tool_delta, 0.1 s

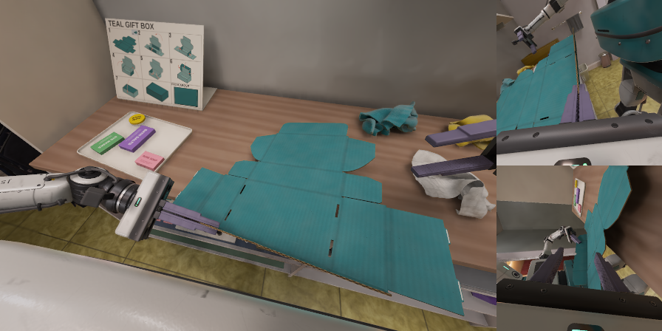R 339 255 222, -96 28 -2, 28 95 -13, 70. L -75 378 133, 93 27 -23, -31 30 -90, 2. Base. Head 11 52. Camera 462, 0 78 62, 100 0 0

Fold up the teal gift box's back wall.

R503519505501501501500 L501500500500501499498 B500500500 E501499
